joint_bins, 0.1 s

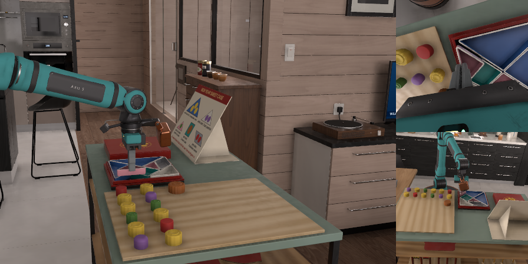R joints -31 4 103 0 74 20, 596 324 72, 0 0 -100, -20 98 0, 3. Camera 666 -1063 512, 10 97 -23, 99 -10 1

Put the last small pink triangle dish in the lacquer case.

128 128 129 128 127 128 0
